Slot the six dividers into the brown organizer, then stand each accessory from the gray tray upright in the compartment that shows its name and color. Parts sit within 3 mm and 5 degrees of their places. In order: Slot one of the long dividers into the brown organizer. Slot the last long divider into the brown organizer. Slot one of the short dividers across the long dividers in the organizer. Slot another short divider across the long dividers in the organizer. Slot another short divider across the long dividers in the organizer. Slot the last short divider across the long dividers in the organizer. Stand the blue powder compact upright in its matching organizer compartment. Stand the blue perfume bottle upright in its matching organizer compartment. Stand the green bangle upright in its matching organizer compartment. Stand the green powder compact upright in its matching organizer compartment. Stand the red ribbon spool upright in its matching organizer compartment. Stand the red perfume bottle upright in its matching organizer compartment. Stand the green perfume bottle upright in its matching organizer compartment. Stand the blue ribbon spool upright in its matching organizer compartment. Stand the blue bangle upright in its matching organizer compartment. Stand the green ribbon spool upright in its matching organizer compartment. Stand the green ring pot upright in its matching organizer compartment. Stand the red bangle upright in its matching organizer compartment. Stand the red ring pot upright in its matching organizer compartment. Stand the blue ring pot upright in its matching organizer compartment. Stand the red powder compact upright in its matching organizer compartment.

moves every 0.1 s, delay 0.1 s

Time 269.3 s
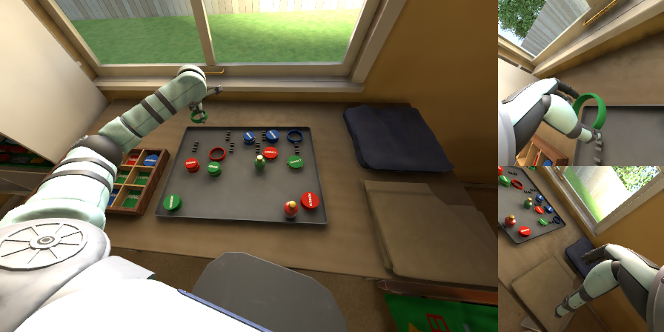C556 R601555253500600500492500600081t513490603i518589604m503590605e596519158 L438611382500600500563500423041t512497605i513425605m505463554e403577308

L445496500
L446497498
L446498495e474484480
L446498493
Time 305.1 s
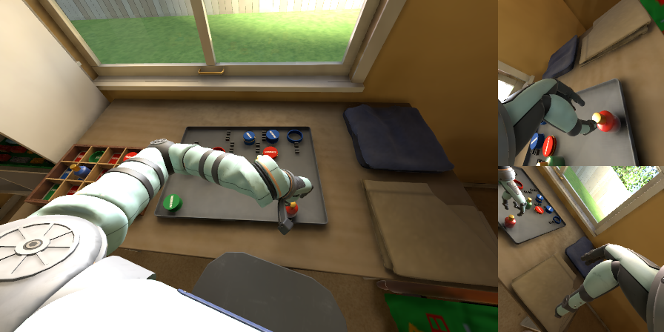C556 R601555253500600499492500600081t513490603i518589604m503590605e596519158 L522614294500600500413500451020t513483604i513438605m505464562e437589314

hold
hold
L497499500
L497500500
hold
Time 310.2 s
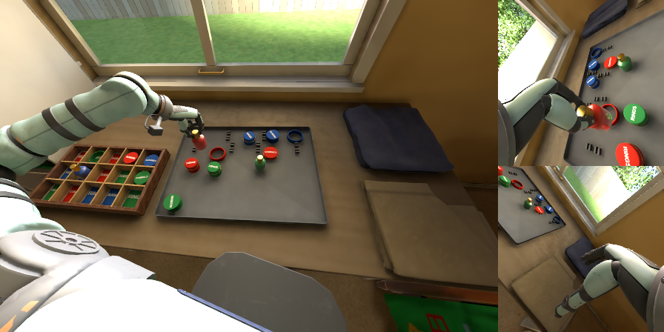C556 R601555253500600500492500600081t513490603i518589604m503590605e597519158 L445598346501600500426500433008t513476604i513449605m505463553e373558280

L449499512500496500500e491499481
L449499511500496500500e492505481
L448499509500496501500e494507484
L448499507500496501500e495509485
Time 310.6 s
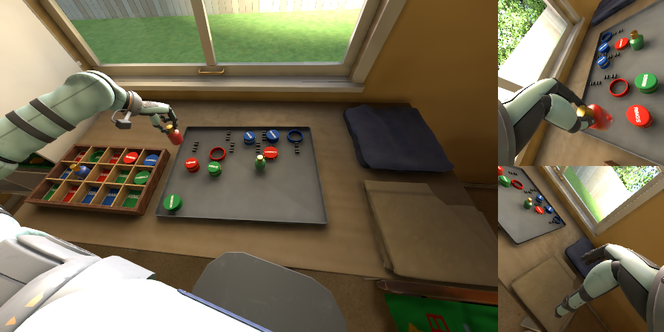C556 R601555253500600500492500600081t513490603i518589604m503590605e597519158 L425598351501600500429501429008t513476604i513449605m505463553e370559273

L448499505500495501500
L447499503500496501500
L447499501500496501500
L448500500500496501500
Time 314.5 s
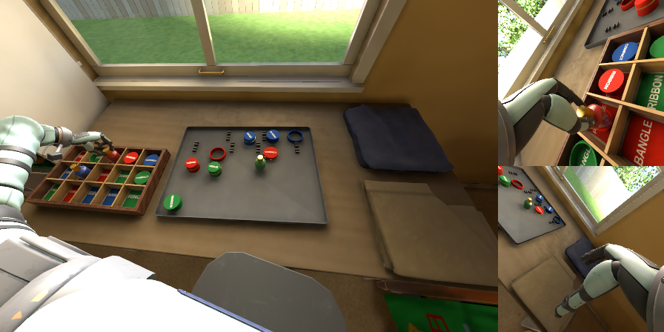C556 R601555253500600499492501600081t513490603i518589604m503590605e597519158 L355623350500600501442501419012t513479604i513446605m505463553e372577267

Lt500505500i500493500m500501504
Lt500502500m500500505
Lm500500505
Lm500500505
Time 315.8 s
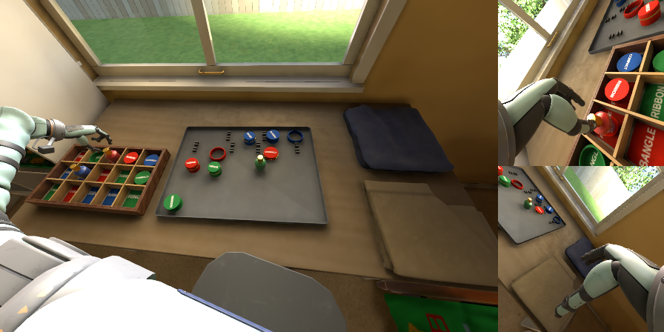C556 R601555253500600499492501600081t513490603i518589604m503590605e597519158 L359614350500600501443501418019t513483604i513439606m505463562e369573264

L554492494500496499500
L555495494500496499500
L555497494500496499500
L555498494500496499500
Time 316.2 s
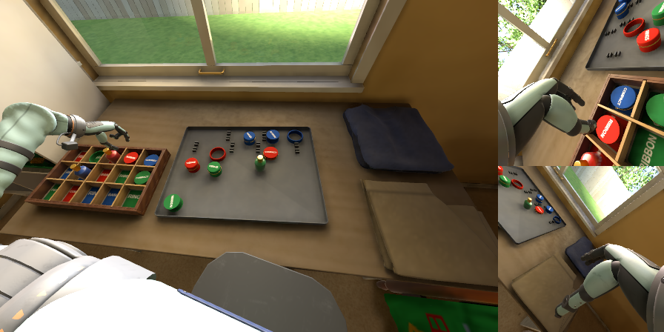C556 R601555253500600499492501600081t513490603i518589604m503590605e597519158 L384610348499600501448500415020t513483604i513438606m505463562e366569256

L555498494500496499500
L554498494500497499500
L555498494500497499500
L555499494500496499500
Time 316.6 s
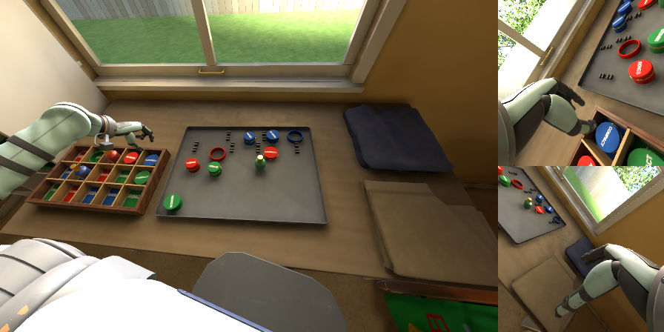C556 R601555253500600499492501600081t513490603i518589604m503590605e597519158 L408610346499600501453500412020t513483604i513438606m505463562e366564260

L555499494500496499500e506493525
L555498494500497499500e509496530
L555497495500497499500e511500533
L554498495500497499500e516510536
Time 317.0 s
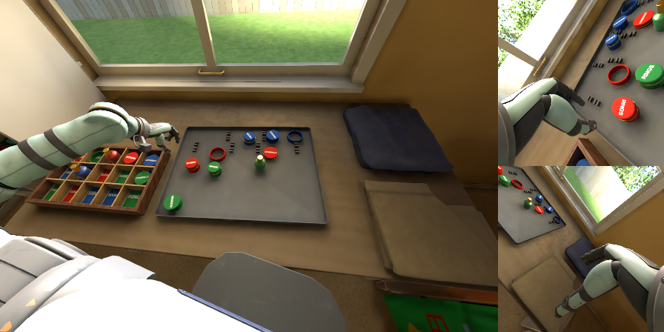C556 R601555253500600499492501600081t513490603i518589604m503590605e597519158 L431610343499600500458500409020t513483604i513438606m505463562e370562273

L554498495500498499500e521521537
L555498494500498499500e527529538
L555497494501498499500e534530539
L554498494e539529538
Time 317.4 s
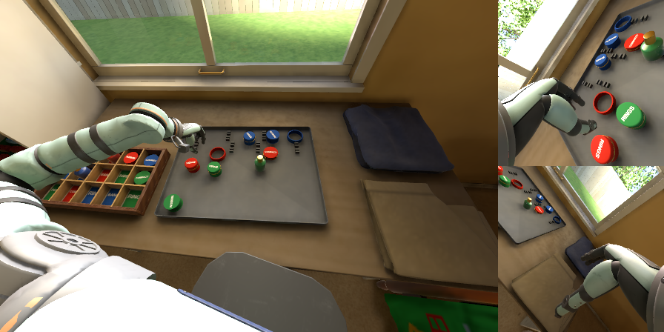C556 R601555253500600499492501600081t513490603i518589604m503590605e597519158 L452611341500600500461500408020t513483604i513438606m505463562e377570285

L554498494500499500500e544527537
L554499495
L553500495500499499500
L550501494500499499500
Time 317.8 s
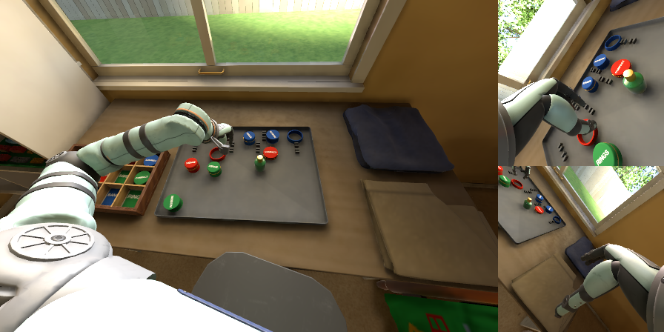C556 R601555253500600499492501600081t513490603i518589604m503590605e597519158 L479611339499600500463500407020t513483604i513438606m505463562e401583304

L546502494500499500500
L537506495
L527508496
L514504498
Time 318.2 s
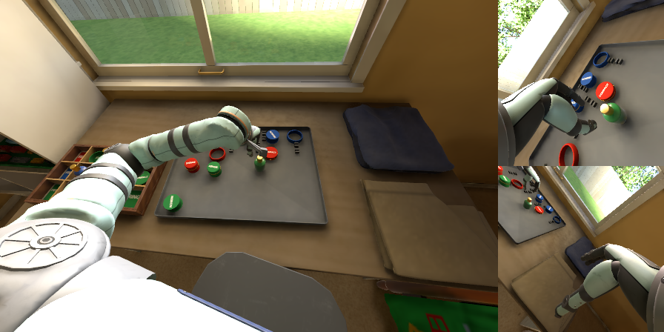C556 R601555253500600499492501600081t513490603i518589604m503590605e596519158 L497613337499600500465499406020t513483604i513438606m505463562e418588310

hold
L498499499
L498499499
hold
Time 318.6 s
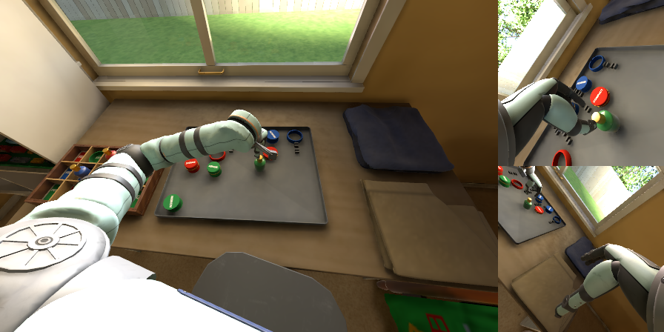C556 R601555253500600500492500600081t513490603i518589604m503590605e596519158 L500614337499600500464500407020t513483604i513438606m505463562e419588310

hold
L498499500
hold
hold
hold
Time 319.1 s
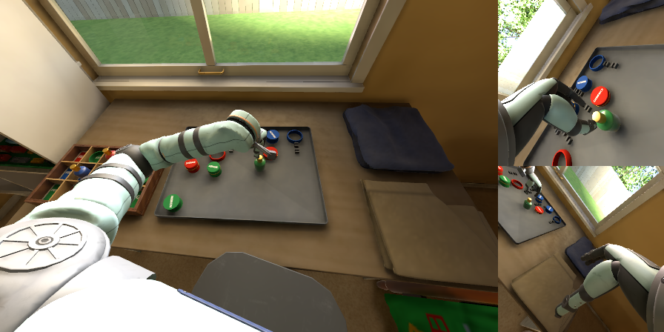C556 R601555253500600499492500600081t513490603i518589604m503590605e596519158 L500614337500600500464500407020t513483604i513438606m505463562e419588310

L499507500
L500515500
L500517500
L499516500
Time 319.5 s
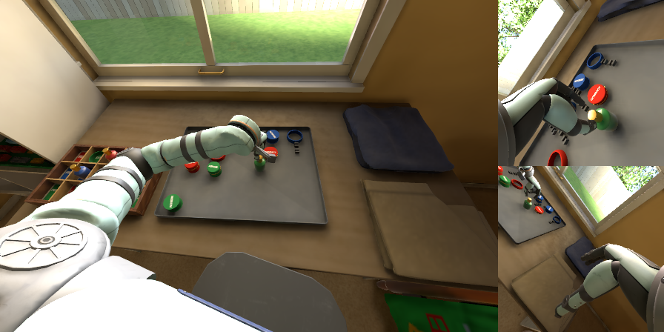C556 R601555253500600499492500600081t513490603i518589604m503590605e596519158 L500620338500600500464500407020t513483604i513438606m505463562e418591309

L499514499
L499510499
L499505499
L499502500
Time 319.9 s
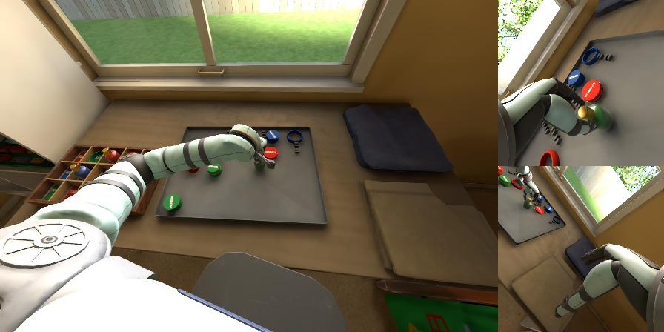C556 R601555253500600500492500600081t513490603i518589604m503590605e596519158 L500625338499600500464500407020t513483604i513438606m505463562e418594307

hold
hold
Lt500497500i500503500
Lt500495500i500506500
hold
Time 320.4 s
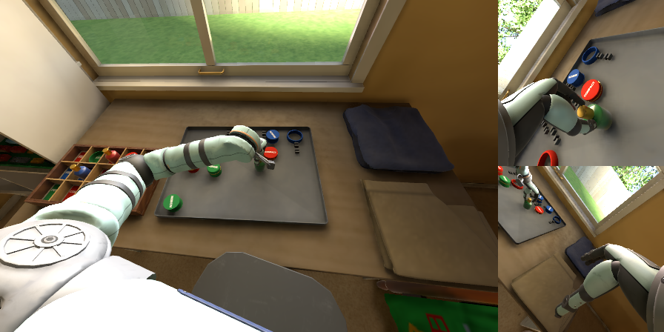C556 R601555253500600499492500600081t513490603i518589604m503590605e596519158 L500625338500600500464500407016t513481604i513441606m505463562e418594307

Lt500496500i500506500
Lt500496500i500506500
Li500506500
Lt500496500i501506500
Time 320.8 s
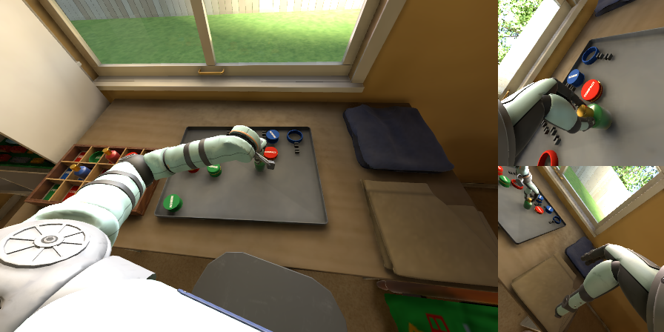C556 R601555253500600500492500600081t513490603i518589604m503590605e596519158 L500625338500600500464500407009t513477604i513447606m506463562e418594307

Lt500498499i500504498
Lt500493498i501508497m500500498
Lt501488496i502512495m500500497
L499498499i502511496
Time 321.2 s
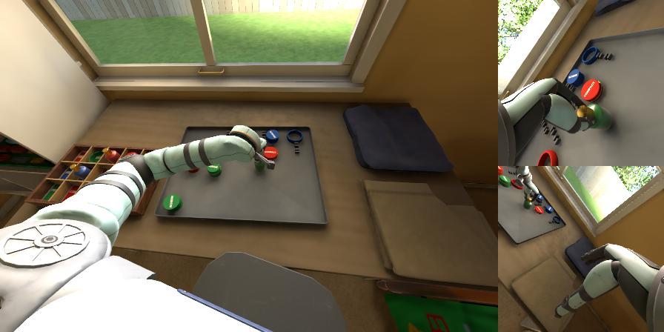C556 R601555253500600499492500600081t513490603i518589604m503590605e596519158 L500625338500600500464500407008t513477604i513449605m506463561e418594307

L499496499t501487497i502512496m500500497
L499492499
L499482499m500500497
L499470500
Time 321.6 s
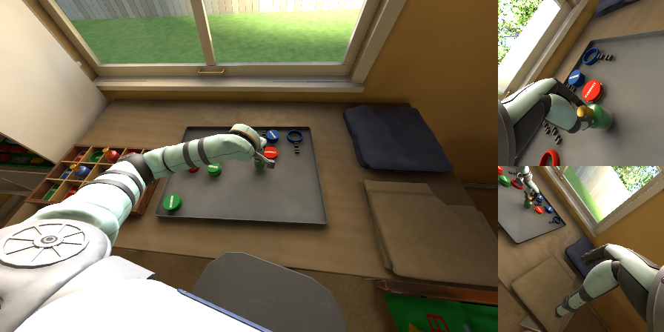C556 R601555253500600499492500600081t513490603i518589604m503590605e596519158 L500623338500600500464500407008t513476604i513449605m506463558e418593307

L496459501500499500500
L490454503500498500500m500500498
L477460508500495500500
L463469513500491500500
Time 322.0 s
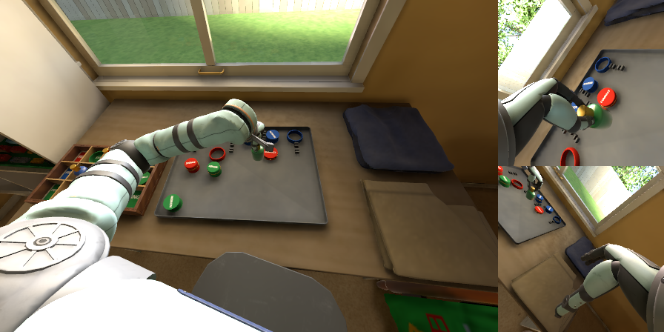C556 R601555253500600499492500600081t513490603i518589604m503590605e596519158 L494604340500600500468500405008t513476604i513449605m506463555e415583312

L454479516500488500500m500500498
L449487516500486500500
L448493514500486500500e464488483
L448496512500485500500e465489480
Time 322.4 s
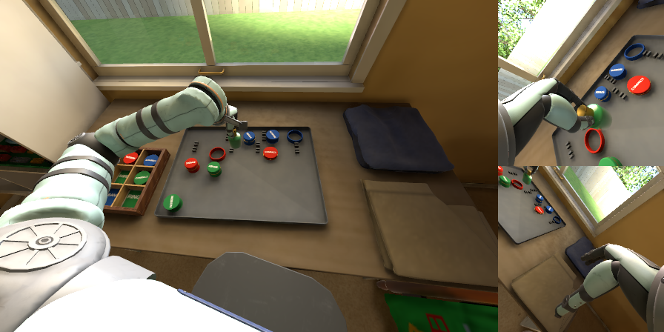C556 R601555253500600500492500600081t513490603i518589604m503590605e596519158 L474598346501600500487500401008t513476604i513449605m506463554e400575307

L448498511500484501500e468486480
L447498510500484501500e469484478
L447498508500483501500e471483477
L447499506500483501500e473481476
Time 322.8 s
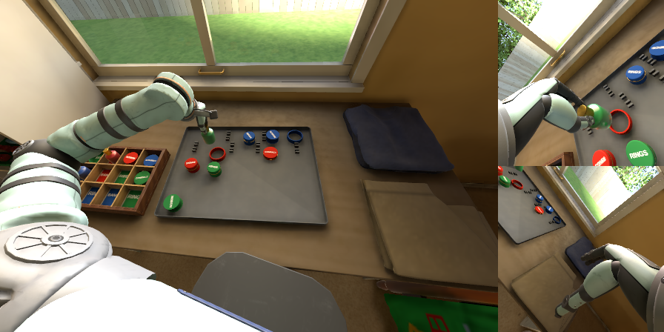C556 R601555253500600500492500600081t513490603i518589604m503590605e597519158 L451598351500600500512500401008t513476604i513449605m506463553e386568297

L447499504500483501500e476480476
L446498503501482500500
L447498501501482500500
L447499499500482501500
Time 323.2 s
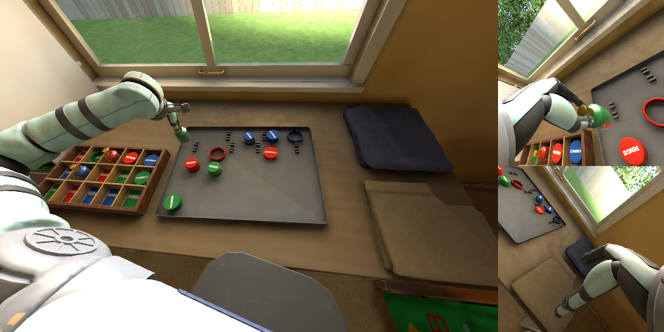C556 R601555253500600499492500600081t513490603i518589604m503590605e597519158 L427598353501600500538500407008t513476604i513449605m506463553e376557285

L447498498500481501500e487472478
L447498496500481501500e490475477
Re500498500 L447498494500482501500e491485478
L447498492500482501500e491500478
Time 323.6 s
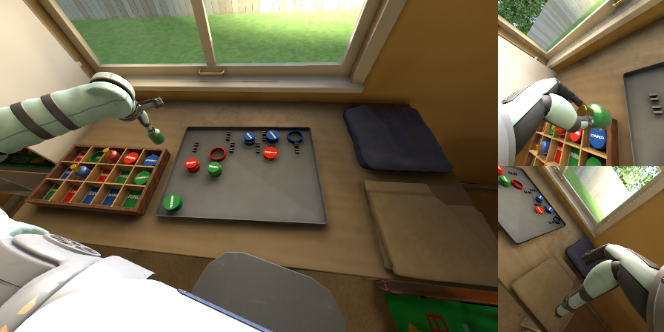C556 R601556253500600500492500600081t513490603i518589604m503590605e597519158 L404598352500600500562500421008t513476604i513449605m506463553e371548275

L448499491500481500500e492511479
Re499500501 L447499490500481500500e492514481
L447500488499481501500e492516482
Re502503500 L448499486500481501500e494513482
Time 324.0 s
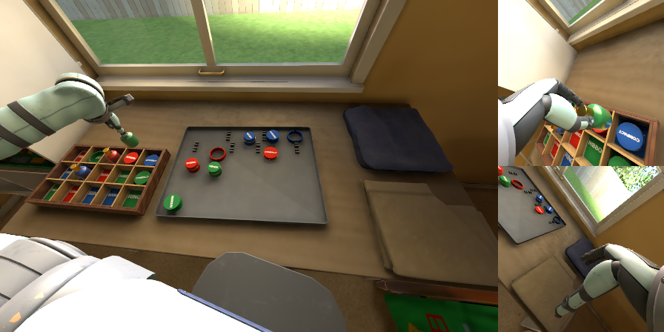C556 R601555253500600499492501600081t513490603i518589604m503590605e597519158 L381598348501600500581499442008t513476604i513449605m506463553e367553266

L449499484500482501500
L449499482499482501500
L449499481500482501500
L449499479500482501500
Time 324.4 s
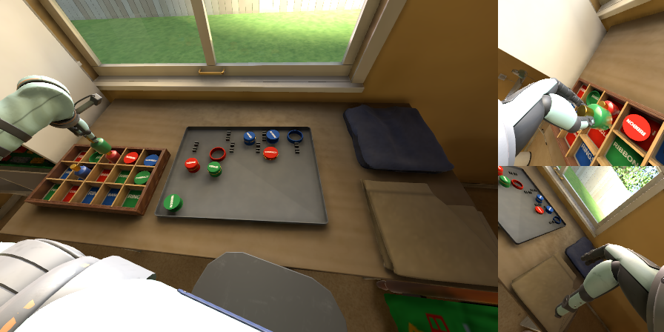C556 R601555253500600500492500600081t513490603i518589604m503590605e597519158 L359598341501600500594500465008t513476604i513449605m506463553e365557259

L450500477500483501500
L451500476499484501500
L452500475499484501500
L453502473500484501500
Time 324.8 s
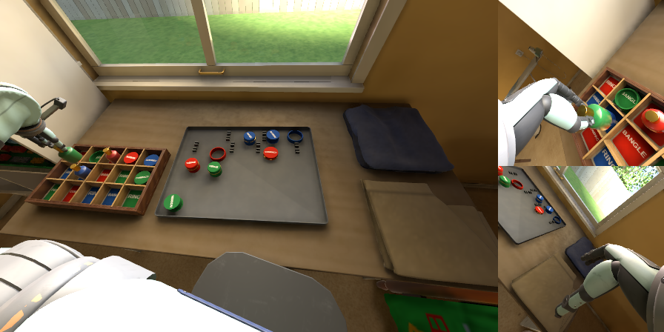C556 R601555253500600499492501600081t513490603i518589604m503590605e597519158 L340598333500600500599500486008t513476604i513449605m506463553e365559255

L454505472500485501500
L456508471500487500500
L461514472500489500500
L468520475499490501500
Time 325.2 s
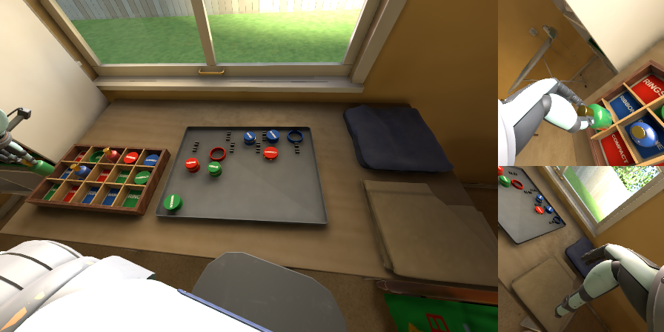C556 R601555253500600499492500600081t513490603i518589604m503590605e597519158 L318602320501600501600499509008t513476604i513449605m506463553e365562250

L479524482499493501500
L489524489
L496514495500499500500
L500504498
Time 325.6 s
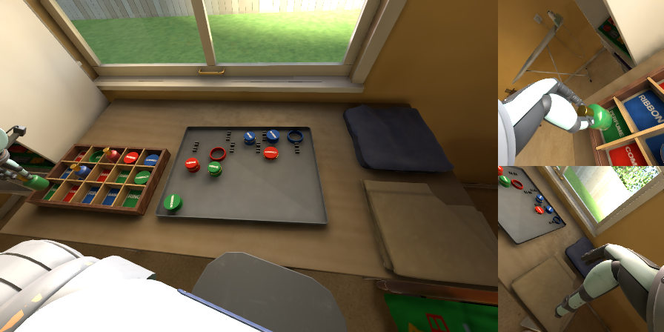C556 R601555253500600499492501600081t513490603i518589604m503590605e598519158 L312611315500600500599500516008t513476604i513449605m506463553e365566249

Lt502488496i501511496m500499499
L501498499
hold
L501502499499500500500
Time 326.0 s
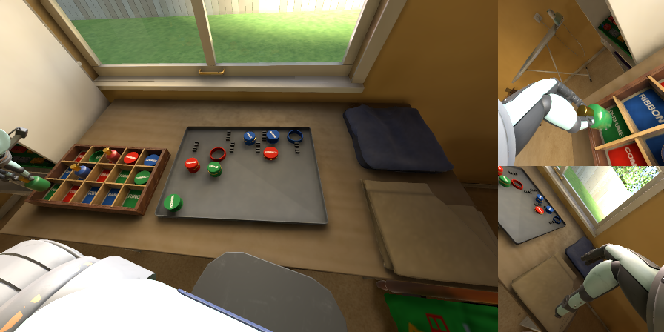C556 R601555253500600499492501600081t513490603i518589604m503590605e597519158 L312612315500600500599500516008t513476604i513449605m506462553e365566249

L501507499498500500500
L500511499
L500513498499500500500
L501514499
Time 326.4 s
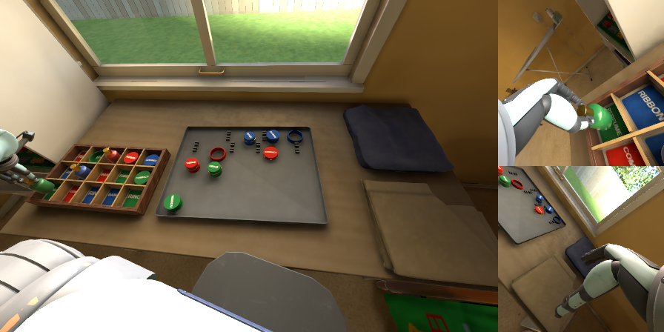C556 R601555253500600499492501600081t513490603i518589604m503590605e597519158 L312617314500600497599500516008t513476604i513449605m506462553e366568251

L501513499
L500509499
L500505499
L501503499
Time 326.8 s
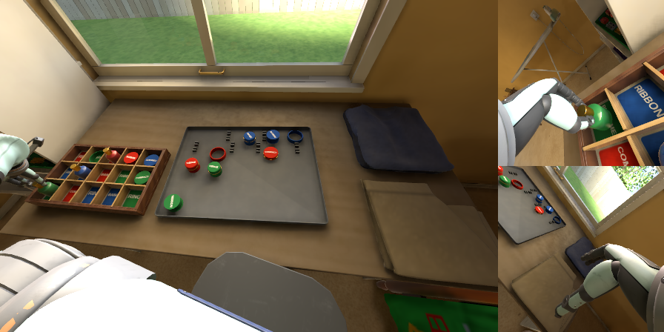C556 R601555253500600499492501600081t513490603i518589604m503590605e597519158 L311622314500600497599500516008t513476604i513449605m506462553e366571251

L501501499t501491498i502509498
Lt500497499i500503499
Lt500501500i500499500
Lt500502500
Lt500502500i500499500
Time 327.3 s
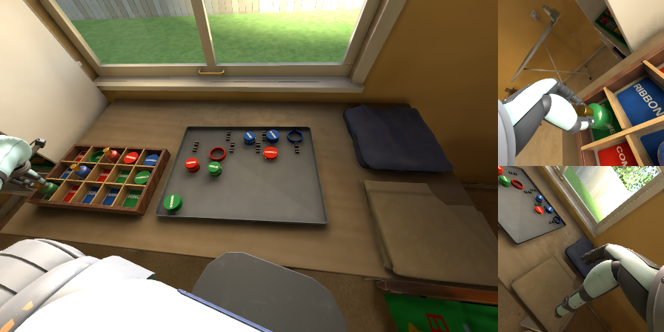C556 R601555253500600499492501600081t513490603i518589604m503590605e597519158 L312623314500600497599500516011t513478604i513447605m506462553e366571251

Lt500502500i500498500
Lt500505500i500493500m500500501
Lm500499503
Lt500503501m500502506
Lm500502506
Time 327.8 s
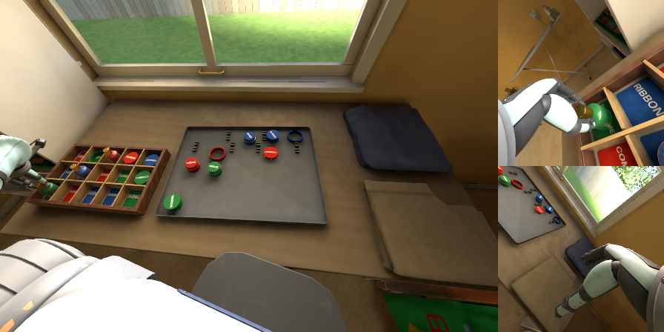C556 R601555253500600499492501600081t513490603i518589604m503590605e597519158 L312623314500600497599500516017t513481604i513441606m506462554e366571251

Lm499501506
hold
Lm500500502
Lm500500502
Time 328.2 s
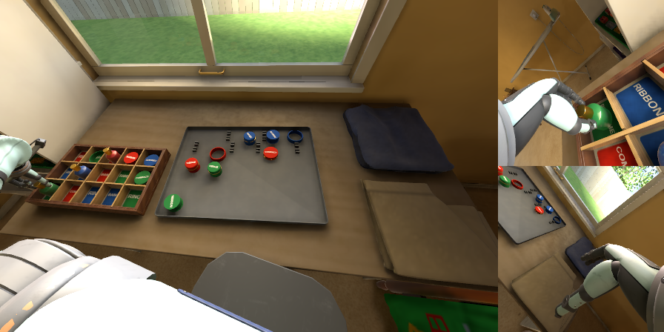C556 R601555253500600499492501600081t513490603i518589604m503590605e597519158 L312623314500600497599500516018t513482605i513439606m505464562e366571251

Lm500500501
hold
hold
L501497499
L502497498
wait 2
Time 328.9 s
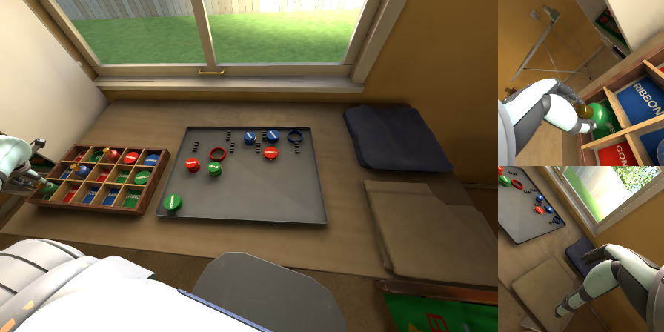C556 R601555253500600499492501600081t513490603i518589604m503590605e597519158 L312623314500600498599500516018t513482605i513439606m505464562e366571251

hold
L500484499
L504471500500501500500t500501500i500498500
L519471504500505500500t500507500i500493500
L536477509500509500500t500512500i500487500
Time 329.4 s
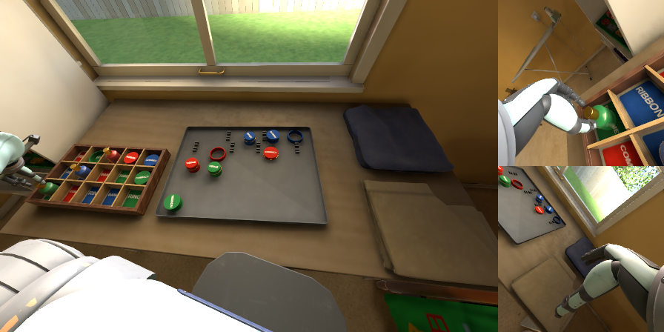C556 R601555253500600499492501600081t513490603i518589604m503590605e597519158 L314616315500600497599500514019t513483605i513438606m505463562e365567249

L547485512500511500500t500515500i500485500
L551492514500513500500
L552496515500514499500t500507499
L553498515501514499500
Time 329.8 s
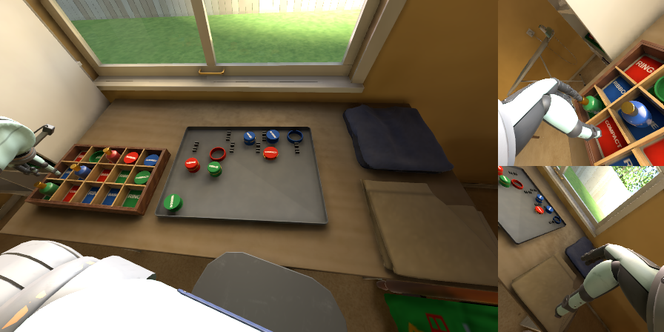C556 R601555253500600499492501600081t513490603i518589604m503590605e597519158 L333611321499600498600501497042t513498605i513423606m505463562e365566246

L553498514501515499500
L553498514500515499500
L553498514500515499500
L553499515500515499500
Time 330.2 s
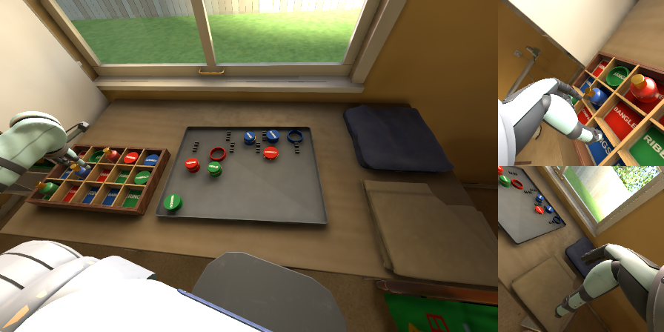C556 R601555253500600499492501600081t513490603i518589604m503590605e597519158 L356610327498600498597501475044t513499604i513422606m505463562e365564249

L554499515500515499500
L553498515500515498500
L553498514501515498500
L554499514501514499500
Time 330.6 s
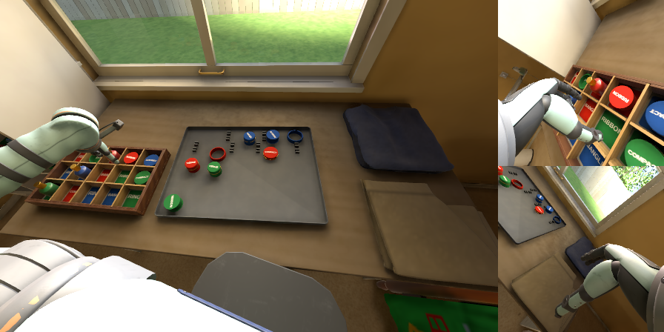C556 R601555253500600499492501600081t513490603i518589604m503590605e597519158 L379610334498600499589501454044t513500604i513422606m505463562e366560259

L553498515500514499500
Re500500500 L553498515500514499500e511490535
L552498514500513499500e513503534
L552498514500512498500
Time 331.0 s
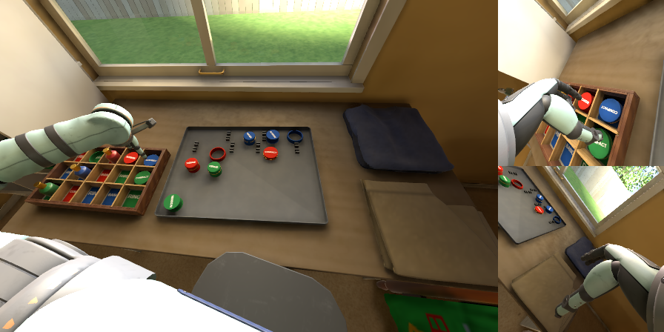C556 R601555253500600499492501600081t513490603i518589604m503590605e597519158 L402611340498600499577501437044t513500604i513422606m505463562e370556274

L553498515501512498500
L553499515501512499500
L554498515500512499500
L554498515500511499500
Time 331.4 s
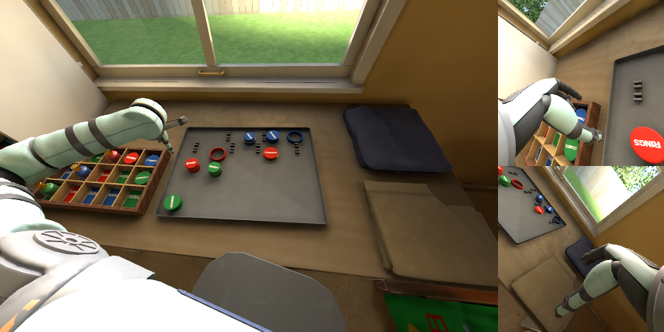C556 R601556253500600499492501600081t513490603i518589604m503590605e597519158 L425611347499600500565501424044t513500604i513422606m505463562e380569290

L553498514501510499500e535527532
L552498513501509499500e537525530
L552498514500509499500e540520528
L552498514500508499500
